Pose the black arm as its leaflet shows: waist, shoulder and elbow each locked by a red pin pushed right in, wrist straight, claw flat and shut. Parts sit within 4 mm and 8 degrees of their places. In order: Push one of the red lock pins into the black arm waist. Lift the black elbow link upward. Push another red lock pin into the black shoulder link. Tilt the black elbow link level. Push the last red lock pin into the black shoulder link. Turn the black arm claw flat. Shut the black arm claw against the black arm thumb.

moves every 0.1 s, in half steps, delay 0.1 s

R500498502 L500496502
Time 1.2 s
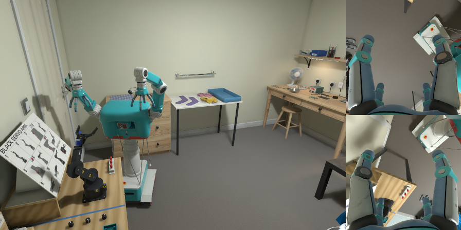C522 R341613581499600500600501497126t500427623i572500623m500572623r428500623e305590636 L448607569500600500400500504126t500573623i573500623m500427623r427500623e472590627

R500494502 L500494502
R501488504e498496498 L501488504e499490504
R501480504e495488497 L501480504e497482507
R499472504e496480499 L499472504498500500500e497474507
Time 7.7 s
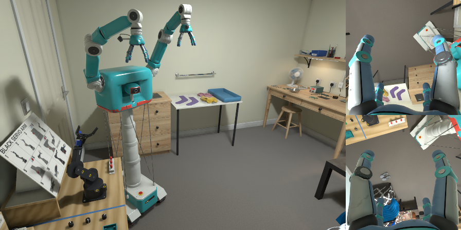C522 R456530541500600499563501578126t500427623i572500623m500572623r428500623e394511548 L523515626506600495437500423126t500573623i573500623m500427623r427500623e483503675

B520534529
B517535520
B514537512
B511538504
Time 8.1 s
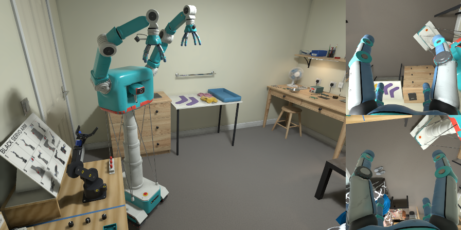C522 R475530544500600499552501585126t500427623i572500623m500572623r428500623e412511542 L531515636506600496447500415126t500573623i573500623m500427623r427500623e484503679

L497496500 B507539495
R494496502 B504540486
B504539487
B509539493
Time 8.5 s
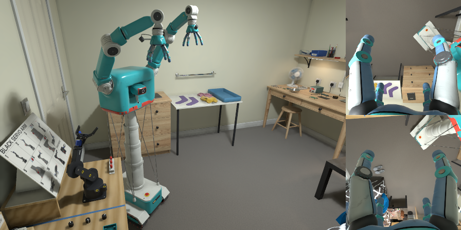C522 R477530543500600499551501586126t500427623i572500623m500572623r428500623e414511541 L532515635506600496448500415126t500573623i573500623m500427623r427500623e486503679

B515539490
L510502499500500500500 B521538483
B527538480
B533537479
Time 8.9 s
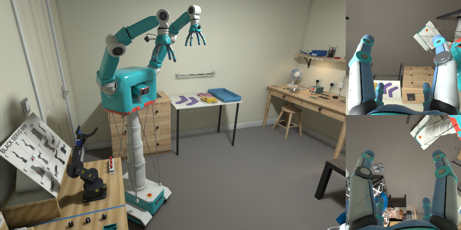C522 R488530540500600499549501587126t500427623i572500623m500572623r428500623e424511536 L540515634507600496450500413126t500573623i573500623m500427623r427500623e493503676

L496496501 B539537478
B544536477
B550535477
R502500496 B555534477
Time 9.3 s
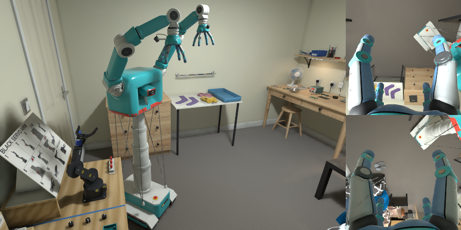C522 R503529531500600499549501587126t500427623i572500623m500572623r428500623e440511527 L556514625507600496450500413126t500573623i573500623m500427623r427500623e509503667

B559533477
B563532477
B566531477
B569529476
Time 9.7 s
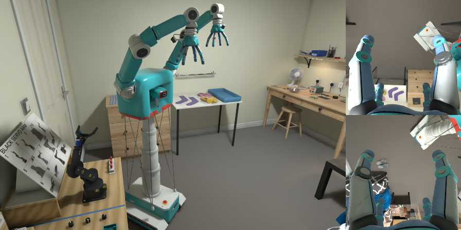C522 R526530518500600499549501587126t500427623i572500623m500572623r428500623e463511514 L579515612507600496450500413126t500573623i573500623m500427623r427500623e531503654

B572528476
B574527476
B575525476
B576524476
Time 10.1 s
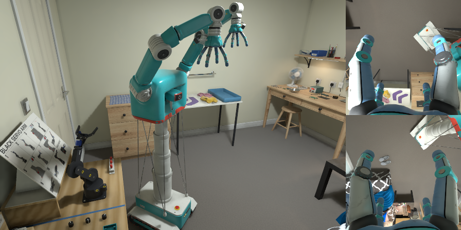C522 R553530503500600499549501587126t500427623i572500623m500572623r428500623e490511499 L606515596507600496450500413126t500573623i573500623m500427623r427500623e558503638

B576523476
L497496500 B576521476
B575520475
B573519475
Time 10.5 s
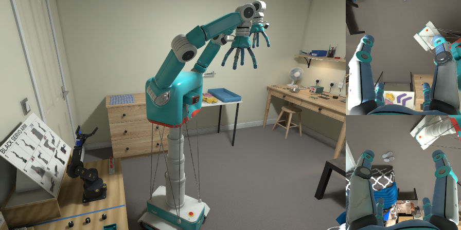C522 R580530487500600499549501587126t500427623i572500623m500572623r428500623e517511483 L633515580507600496450500413126t500573623i573500623m500427623r427500623e585503623

R496496501 B572517475
B569516475
B566515475
B562514475
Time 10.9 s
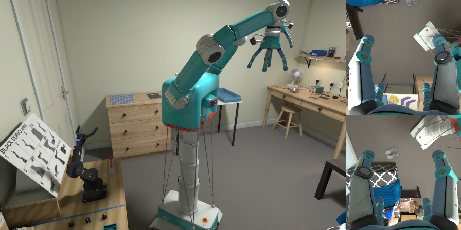C522 R605530472500600499549501587126t500427623i572500623m500572623r428500623e542511469 L658515566507600496450500413126t500573623i573500623m500427623r427500623e610503608

B559513475
B554512475
B549511475
B544511474
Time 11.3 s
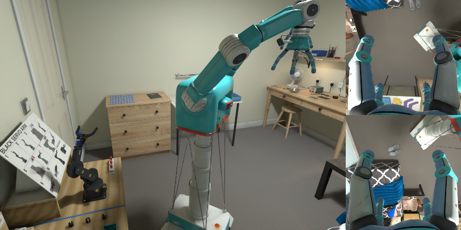C522 R623530462500600499549501587126t500427623i572500623m500572623r428500623e557511460 L676515556507600496450500413126t500573623i573500623m500427623r427500623e626503600

B538510474
B532509474
B526509474
B520509474
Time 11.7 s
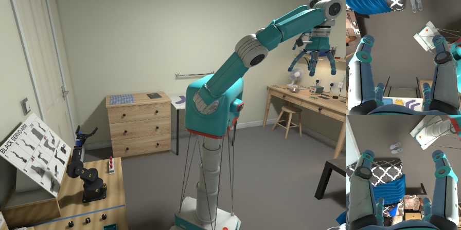C522 R637530454500600499549501587126t500427623i572500623m500572623r428500623e573511451 L690515548507600496450500413126t500573623i573500623m500427623r427500623e642503590

B513509474
hold
L491496502 B502507485
R493496504500500500500 B501506491
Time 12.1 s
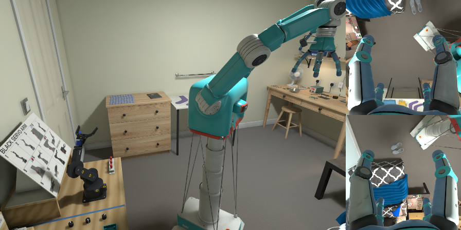C522 R635530450500600499553501585126t500427623i572500623m500572623r428500623e571511450 L692514542507600496446500416126t500573623i573500623m500427623r427500623e646503586

L498498504 B501506487
B501506482
B501505477
B501504472
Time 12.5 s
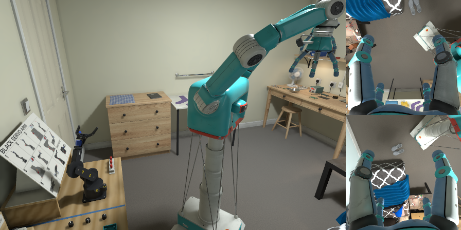C522 R630530448500600499557501582126t500427623i572500623m500572623r428500623e567511450 L692515536506600496442500419126t500573623i573500623m500427623r427500623e648503583

L496496501 B501503467
B501502463
B501501458
R498498499 B501500453
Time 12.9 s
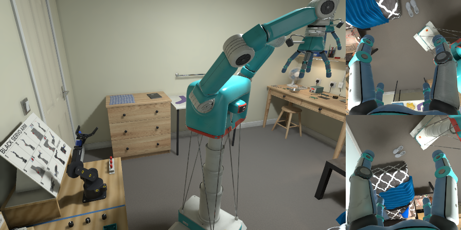C522 R619530443500600499566501575126t500427623i572500623m500572623r428500623e557511452 L690515524506600495434500425126t500573623i573500623m500427623r427500623e652503575

L498498499 B501499448
B501497444
B501495440
B501494436
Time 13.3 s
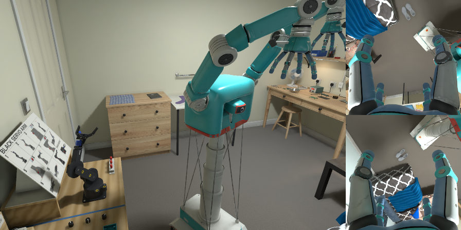C522 R602530438500600499577501564126t500427623i572500623m500572623r428500623e542511457 L685515506505600494422500437126t500573623i573500623m500427623r427500623e656503563

B501492432
L498498499 B502490430
R498498499 B501488428
B501485428
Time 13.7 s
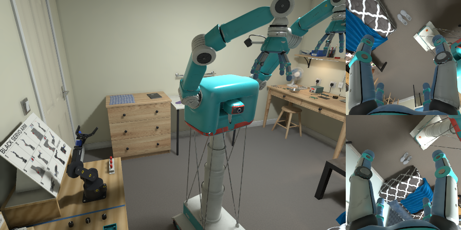C522 R579529434500600499589501546126t500427623i572500623m500572623r428500623e524511466 L674515483504600493411500455126t500573623i573500623m500427623r427500623e658503544

B500483427
B499481427
B498478426
R498496502 B498475421
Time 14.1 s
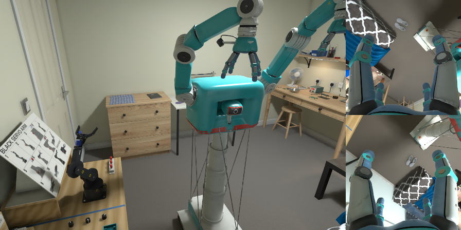C522 R554530436499600500597501524126t500427623i572500623m500572623r428500623e508511479 L658515461502600492403500477126t500573623i573500623m500427623r427500623e657503525

B498473418
B499470418
B499467415
B501464414
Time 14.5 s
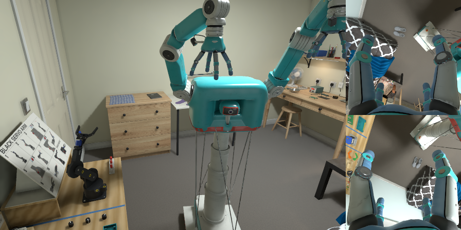C522 R529529444499600500600501500126t500427623i572500623m500572623r428500623e495511497 L636515444500600492400500501126t500573623i573500623m500427623r427500623e650503506

L498496502 B503462413
B505459415
B507457428
B507454434
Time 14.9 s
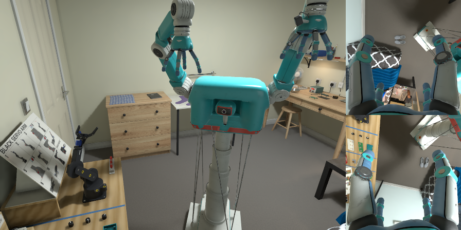C522 R501530461499600500596501471126t500427623i572500623m500572623r428500623e485511521 L604515430498600493405500530126t500573623i573500623m500427623r427500623e636503485

B506452438
B505449443
B505447444
B505445446
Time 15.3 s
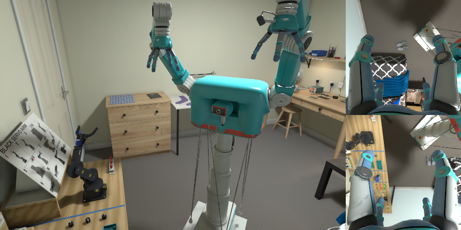C522 R484529478499600500586501449126t500427623i572500623m500572623r428500623e482511541 L577514424496600493414500552126t500573623i573500623m500427623r427500623e620503470

B505443448
B504441451
B503438454
B503436458
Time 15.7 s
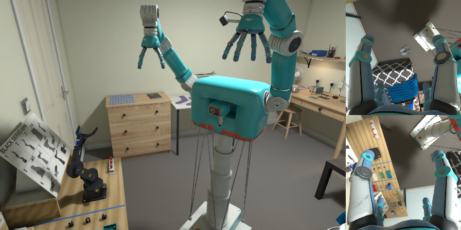C522 R472529496499600500574501432126t500427623i572500623m500572623r428500623e483511558 L551515423495600494427500568126t500573623i573500623m500427623r427500623e603503459

B503434463
B502432467
B501431471
B500429476
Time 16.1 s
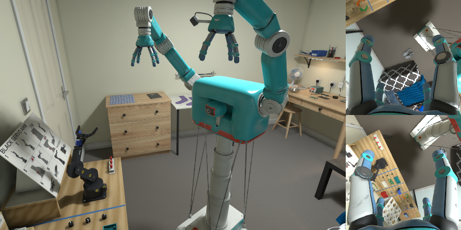C522 R465529511500600500562501421126t500427623i572500623m500572623r428500623e485511570 L531515426494600495439500579126t500573623i573500623m500427623r427500623e588503454

B500427481
L503498499 B500426485
B500424489
R500498500 B499423494
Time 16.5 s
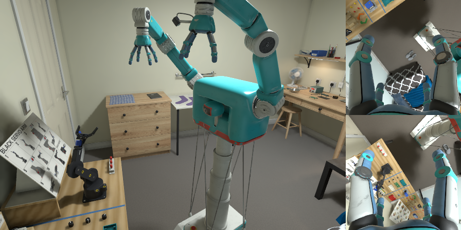C522 R461529521500600501553501415126t500427623i572500623m500572623r428500623e488511578 L518515430493600496448500585126t500573623i573500623m500427623r427500623e578503451

B498422500
B497421503
R506496500 B496421501
B496421499
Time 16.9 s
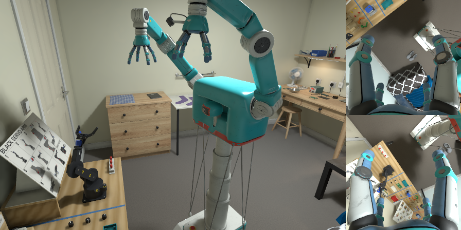C522 R460530522500600501552501414126t500427623i572500623m500572623r428500623e488511579 L516515430493600496449500586126t500573623i573500623m500427623r427500623e576503450

hold
hold
hold
hold
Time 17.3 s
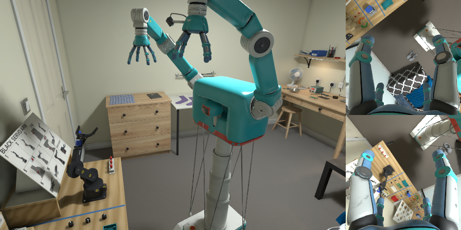C522 R460530522500600501551501414126t500427623i572500623m500572623r428500623e488511579 L515515430493600496449500586126t500573623i573500623m500427623r427500623e576503450

hold
hold
B500500500 E499504
E497521
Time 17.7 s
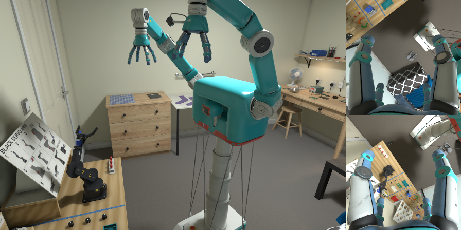C522 R460530521499600501553501415126t500427623i572500623m500572623r428500623e487511577 L516515429494600496448500586126t500573623i573500623m500427623r427500623e576503450

E493544
R497498507500502500500 L488502502500502500500 E491558
E491552
L508494507500500500500
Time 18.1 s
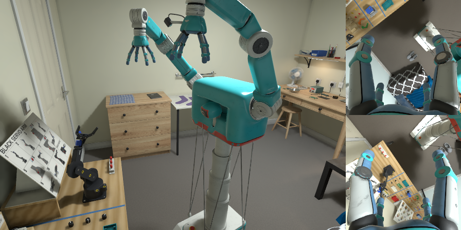C522 R459530523500600500550501414126t500427623i572500623m500572623r428500623e488511579 L514515430493600496450500587126t500573623i573500623m500427623r427500623e575503450

R506496496500498500500 L510496497
R499500491
L499498497
hold
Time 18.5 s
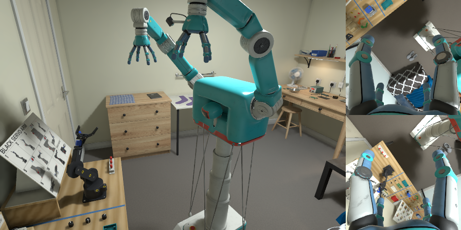C522 R459530522500600501551501414126t500427623i572500623m500572623r428500623e488512579 L514515430494600496450500587126t500573623i573500623m500427623r427500623e575503450

hold
R504496499 L508496501500498500500
Rt500508500i492500500m500492500r508500500 L501508498500500500500
Rt500512500i488500500m500488500r512500500 L494524500498506499500
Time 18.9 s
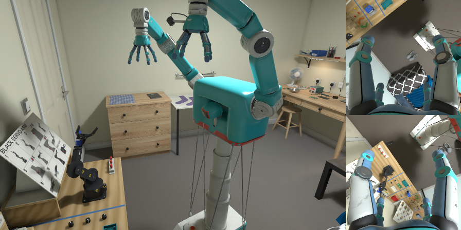C522 R460530522500600501551501414126t500429623i571500624m500571624r429500624e488512579 L515515430493600496450500587126t500573623i573500623m500427623r427500623e576503450

Rt500511500i489500500m500489500r511500500 L491546503497516501500e534494473
Rt500509499i490500499m500490499r510500499 L487572506496524501500e540502450
Rt500506500i490500500m500490500r510500500 L482592504496528501500e531514437
Rt500505500i489500500m500489500r511500500 L478600503496532501500e517524434
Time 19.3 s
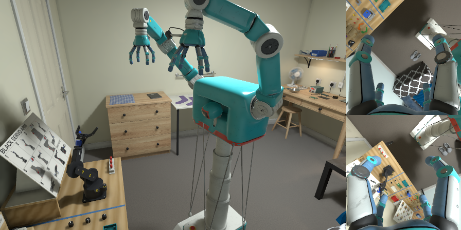C522 R460530522500600500551501414100t500443623i556500623m500556623r444500623e488512579 L512530431493600494464503593126t500573623i573500623m500427623r427500623e583503441

Rt500505500i488500500m500488500r512500500 L475602505496534501500e509528440
R501496503t500506500i489500500m500489500r511500500 L477600505493532502500
Rt500508500i489500500m500489500r511500500 L479600506493532502500
Rt500508500i488500500m500488500r512500500 L479600506496532501500
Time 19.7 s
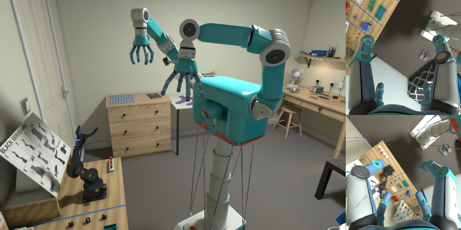C522 R460530522500600501551501414080t500450623i543500623m500543623r457500623e488511579 L506553431491599492488507599126t500573623i573500623m500427623r427500623e583509431

Rt500509500i488500500m500488500r512500500 L478600503496532501500
Rt500508500i493500500m500493500r507500500 L478602503496532501500e478522482
Rt500512500i494500500m500494500r506500500 L477602505494532500500
Rt500512500m500496500r504500500 L479602506494532500500
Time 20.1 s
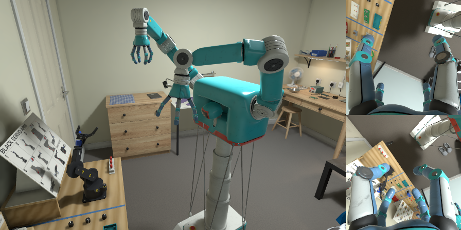C522 R460530522500600501551501414059t500461623i533500624m500533624r467500624e488512579 L501575432489599490512511599126t500573623i573500623m500427623r427500623e579514426

Rt500503499i493500498m500493498r507500498 L479602506496532501500
Rt500511496i480500493m500480493r520500493 L478602503496532501500
Rt500504499i495500499m500495499r505500499 L478600503494532500500e458534493
Rt500511498i490500497m500490497r510500497 L477600505494532500500e457536496
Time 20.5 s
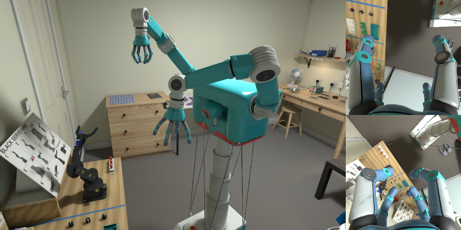C522 R460530522500600501551501414034t500472621i519500620m500519620r481500620e488512579 L496598432486599489535515592126t500573623i573500623m500427623r427500623e570522423

Rt500498502i507500503m500507503r493500503 L479602506496532501500e453542495
Ri509500503m500509503r491500503 L478602503495532503500
Ri510500503 L478600503493532502500
Rm500506501r494500501 L477602505494532500500
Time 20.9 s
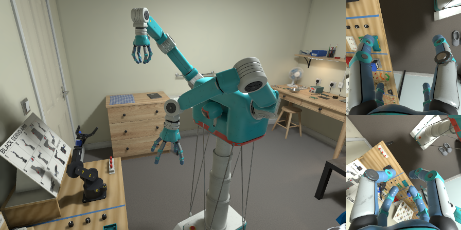C522 R460530522500600501551501414043t500471623i527500623m500527623r473500623e488511579 L491621433484598489556519581126t500573623i573500623m500427623r427500623e560532422

L477600505496532501500
L480600504496532501500e454564504
L479600501493532502500e455566508
L478602503493532502500e457572509
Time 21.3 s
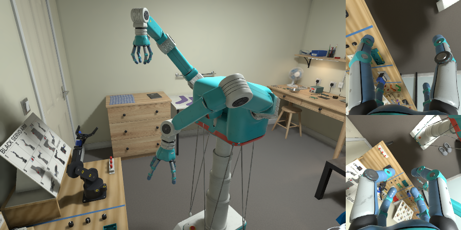C522 R460530522500600501551501414046t500470623i529500623m500529623r471500623e488512579 L486641434481598489572521566126t500573623i573500623m500427623r427500623e552542422

L479600506496532501500e461576510
L480596504496530501500e467580510
L482580503496526501500
L488556504496518501500
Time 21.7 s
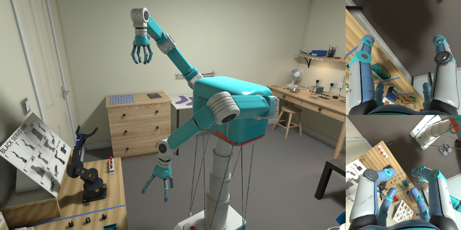C522 R460530522500600501551501414046t500470623i529500623m500529623r471500623e488512578 L481664435479597491586523546126t500573623i573500623m500427623r427500623e543563424

L493530502497512501500
L497510501
L500498500499500502500
hold
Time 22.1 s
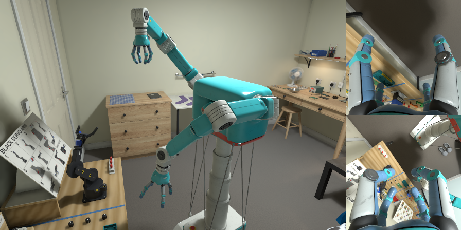C522 R460529522500600501551501414046t500470623i529500623m500529623r471500623e488512578 L480669435478597490588524541126t500573623i573500623m500427623r427500623e542566425

hold
hold
hold
hold
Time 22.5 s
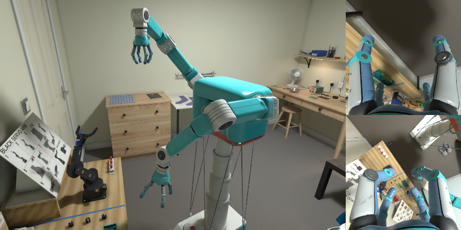C522 R460530522500600501551501414046t500470623i529500623m500529623r471500623e488512578 L480669435478597490588524541126t500573623i573500623m500427623r427500623e542566425

R503496503 L503494503
R505494504
hold
hold
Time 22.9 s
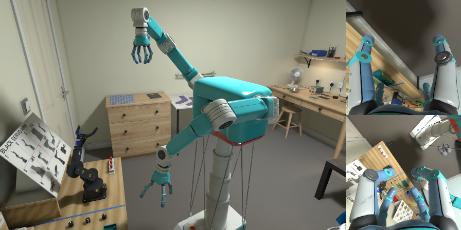C522 R460529522500600501551501414046t500470623i529500623m500529623r471500623e488511579 L480668435478597490588524541126t500573623i573500623m500427623r427500623e542566425

hold
hold
Le509512486
Le516532472
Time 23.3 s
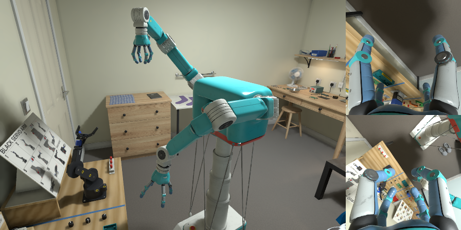C522 R460529523500600500551501414046t500470623i529500623m500529623r471500623e488511579 L480668435478597490588524541126t500573623i573500623m500427623r427500623e543567424

Le522540465
Le521540469
Le524542472
Le523548474
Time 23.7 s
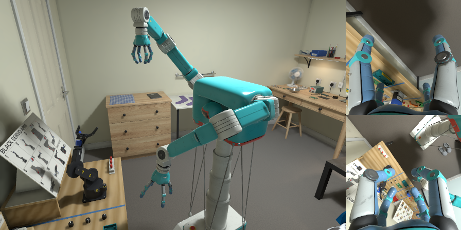C522 R460529522500600501551501414046t500470623i529500623m500529623r471500623e488511579 L480668435478597490588524541126t500573623i573500623m500427623r427500623e546573419

Le522552478
Le523552482
Le516540489
hold
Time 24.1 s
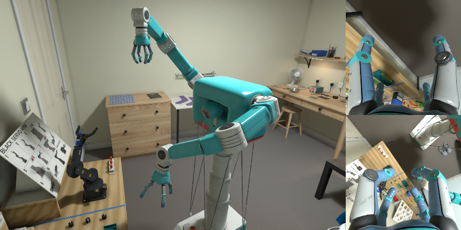C522 R460529522500600500551501414046t500470623i529500623m500529623r471500623e488511579 L480668435478597490588524541126t500573623i573500623m500427623r427500623e552585413

hold
hold
L502498501
hold
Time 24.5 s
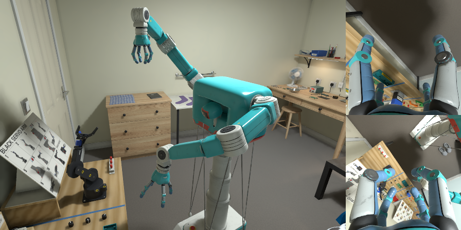C522 R460529522500600501551501414046t500470623i529500623m500529623r471500623e488511579 L480668435478597490588524541126t500573623i573500623m500427623r427500623e552586413

R502498501500498500500
R502504494498494499500
R502512486493490496500
R505520478490482492500e489508503
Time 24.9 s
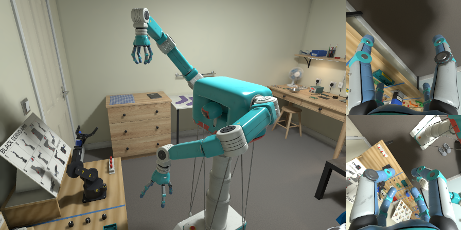C522 R460531521501600498555498416046t500470623i529500623m500529623r471500623e487512579 L480668435478597490588524541126t500573623i573500623m500427623r427500623e552586413

R506528470485474489500e482512503
R509534461480468485500e478518501
R514540452475464481500e474524502
R520544446469460479500e470528503
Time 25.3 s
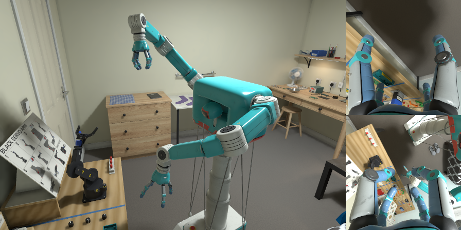C522 R462538512514598486571480432046t500470623i529500623m500529623r471500623e483516579 L480668435478597490588524541126t500573623i573500623m500427623r427500623e552586413

R523544442463458477500e466534506
R528542440455458477500e463538509
R534536435447458474500e461546510
R536530436442462472500e458550511
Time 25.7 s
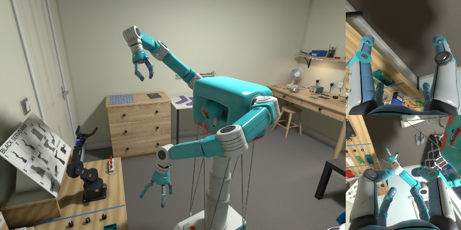C522 R469548498539585465581450469046t500470623i529500623m500529623r471500623e476524580 L480668435478597490588524541126t500573623i573500623m500427623r427500623e552586413

R535522438435468472500e459556516
R532512441430476475500e460560520
R524502447426486476500e461564523
R509494453424496475500e464568526
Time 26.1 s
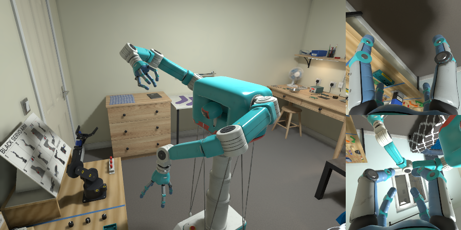C522 R476550484562551440571431515046t500470623i529500623m500529623r471500623e467536584 L480668435478597490588524541126t500573623i573500623m500427623r427500623e552586413

R492492460428508476500e466572527
R475494467434522478500e469574530
R459502476441536482500e474576540
R444516486452546486500e479578539
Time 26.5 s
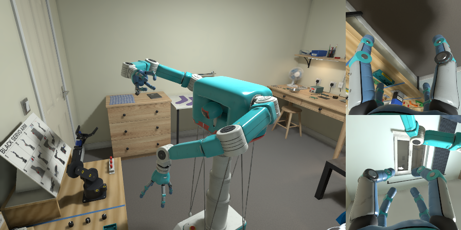C522 R471549476556504417564434540046t500470623i529500623m500529623r471500623e461552590 L480668435478597490588524541126t500573623i573500623m500427623r427500623e552586413

R430532496466552489500e484576541
R424554506480556489500e489578545
R425578517496558492500e496574551
R432602526514556496500e501568549
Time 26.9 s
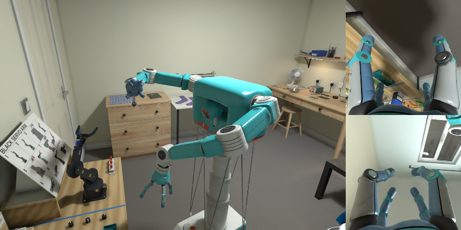C522 R454559476518487403572434523046t500470623i529500623m500529623r471500623e458568599 L480668435478597490588524541126t500573623i573500623m500427623r427500623e552586413

R445624532529550501500
R462644532543540504500e506560534 Le500502500
R475660530553530507500e505552516
R491670527561520512500e503544503
